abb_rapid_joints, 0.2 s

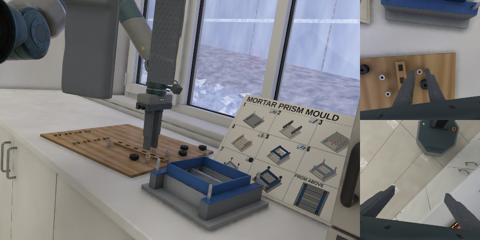R joints 116 38 -85 111 -63 101 -103, 496 -163 347, 0 0 -100, 0 100 0, 128. L joints 9 122 -47 127 -80 43 -4, 303 581 75, 1 0 -100, -35 -94 0, 27. Torso joints 741. Base. Camera 575 -384 361, -19 96 -19, 97 21 13
T_ROB_R: MoveAbsJ [116.0,37.9,-85.1,111.1,-62.8,101.4,-103.1], vmax, fine, tool0;
T_ROB_R: g_MoveTo 128.0;
T_ROB_L: MoveAbsJ [8.7,122.0,-46.8,126.6,-80.4,43.4,-3.8], vmax, fine, tool0;
T_ROB_L: g_MoveTo 26.6;
Set_torso [740.7];
Set_base [0.0,0.0,0.0];

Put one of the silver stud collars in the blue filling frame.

T_ROB_R: MoveAbsJ [116.1,38.0,-85.1,111.3,-62.8,101.4,-103.0], vmax, fine, tool0;
T_ROB_L: MoveAbsJ [8.1,121.2,-48.1,126.3,-82.4,42.1,-2.7], vmax, fine, tool0;
